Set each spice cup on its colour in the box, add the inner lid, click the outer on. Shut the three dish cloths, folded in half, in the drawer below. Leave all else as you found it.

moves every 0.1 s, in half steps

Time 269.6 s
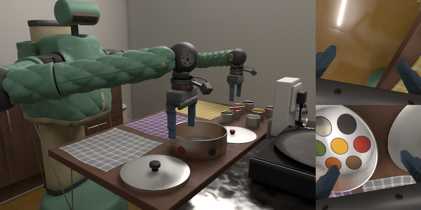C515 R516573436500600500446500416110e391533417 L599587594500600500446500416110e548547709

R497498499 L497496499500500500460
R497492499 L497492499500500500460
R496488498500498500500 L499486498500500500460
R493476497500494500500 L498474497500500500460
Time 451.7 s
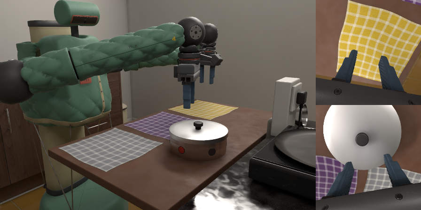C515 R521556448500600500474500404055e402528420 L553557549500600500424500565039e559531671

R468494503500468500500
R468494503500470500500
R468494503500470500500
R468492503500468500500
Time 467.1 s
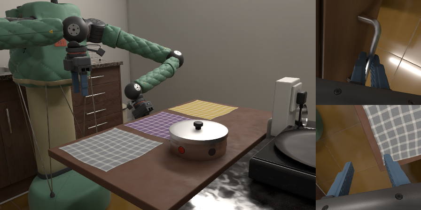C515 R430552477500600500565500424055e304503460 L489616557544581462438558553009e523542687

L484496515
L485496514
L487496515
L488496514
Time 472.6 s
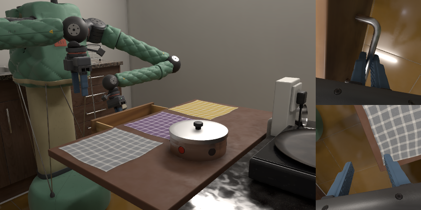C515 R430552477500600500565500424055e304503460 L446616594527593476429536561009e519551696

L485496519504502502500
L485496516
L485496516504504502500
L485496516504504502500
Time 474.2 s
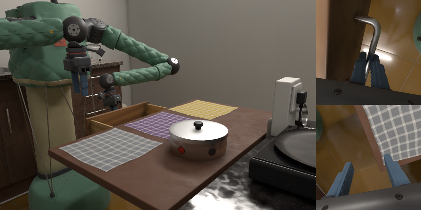C515 R430552477500600500565500424055e304503460 L438616601523595480428531562009e517554697

L485498516506504503500
L485498516
L487498515
L485498516504504502500
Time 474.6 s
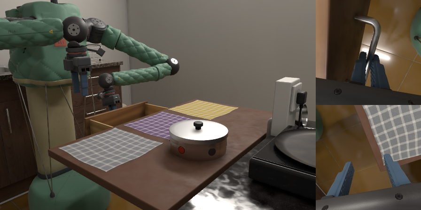C515 R430552477500600500565500424055e304503460 L436616603522596481428529562009e517555697

L485498516
L485498516506504503500e500496492
L500498503500500500500e501496499
L500498503503502500500e501498499
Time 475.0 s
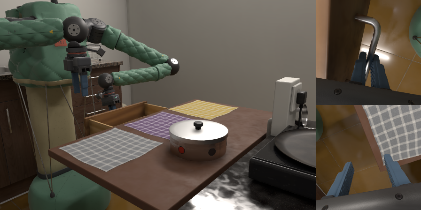C515 R430552477500600500565500424055e304503460 L435616603521596481427529562009e517555697

Le501498499
hold
hold
hold
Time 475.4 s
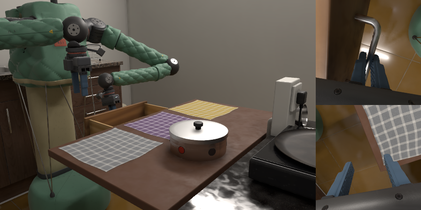C515 R430552477500600500565500424055e305503460 L435616603521596481427528563009e516555698

L500498503501504499525
hold
hold
hold
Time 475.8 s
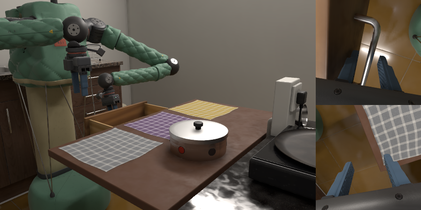C515 R430552477500600500565500424055e305503460 L436616603521596482428528563035e517555697

hold
hold
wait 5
L500500503
hold
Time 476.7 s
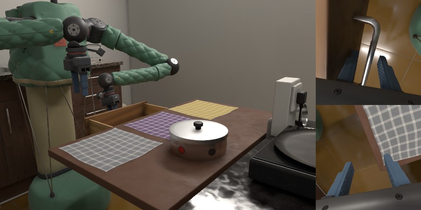C515 R430552477500600500565500424055e305503460 L436616604521596482428528564034e517555697

hold
hold
L499494501501500501500
L499488501
L497478500503500503500
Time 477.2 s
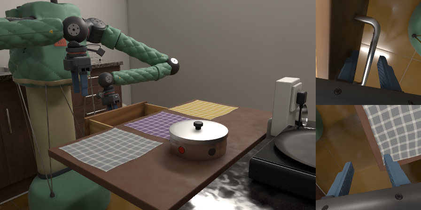C515 R430552477500600500565500424055e305503460 L435616603521596483428527564034e517554697

L496470501504500504500
L493460501507498507500
L492452500507498510500
L490448498507500510500
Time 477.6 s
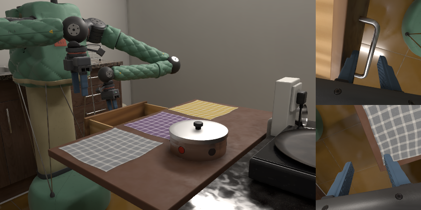C515 R430552477500600500565500424055e305503460 L434607603515598487426520565034e518552695

L493448498508500509500
L494458497507498507500
L496476498
L499492501501500501500
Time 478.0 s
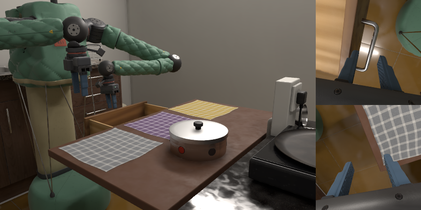C515 R430552477500600500565500424055e305503460 L433600602511599491425514565034e520549691

hold
hold
hold
R503498503500500500495 L503494500500500500515
R508500503 L509486495501500501500e509482497
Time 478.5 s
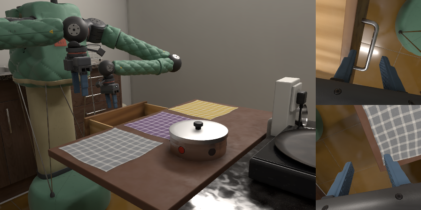C515 R430552477500600500565500424055e305503460 L433600602511599491425514565042e520548691

R518504505500498500500 L517474487501500504500
R527508508 L525462480503500506500
R536512510500498500500 L535448473504500507500
R545514510500496500500 L545438466507500507500
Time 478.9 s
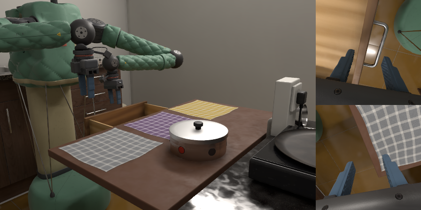C515 R436555479500600500566500425050e310505460 L440591597506600494425508565049e522542691

R549516512 L550434462508500509500
R549516512499496499500 L551436461507500507500
R549514512499496499500 L554446455504500507500
R548514510500496500500 L560458450503500506500
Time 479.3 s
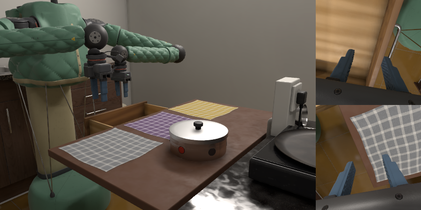C515 R445558480500600500568500427050e320507460 L449580589501600499425502566049e526533689

R548516510500496500500 L567474446
R551516510 L570488443e505478482
R549516512499496499500 L570496443500500500500
R548516510e559508508 L570494440
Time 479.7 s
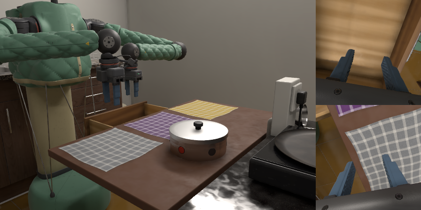C515 R457563482500600500571500429050e331509461 L466577576499600500425500566049e527528686

R548516510500496500500 L569496442
R549514509500496500500 L569496442
R548516510500496500500 L569496445
R548516510499496499500 L567496443
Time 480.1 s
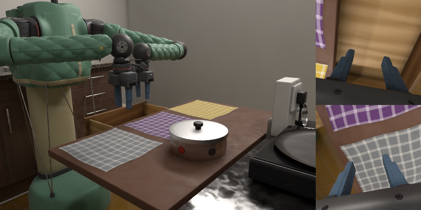C515 R467567484500600501572501431050e341511462 L480577563499600500425499566049e527526681

R548516510499496499500 L570496440
R549516512 L570496440
R548516510500496500500 L569496442e497492456
R546518512 L569494442
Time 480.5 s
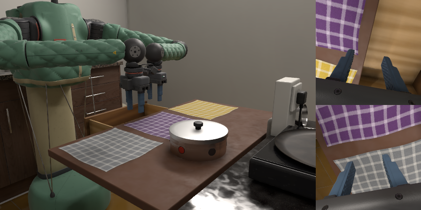C515 R478571485499600500574501433050e351513465 L495577550499600500425499566049e527525674

R543520512499496499500 L569494442
R539526513 L567496443
R535532517 L569496442
R528538518500498500500e545520519 L567500443
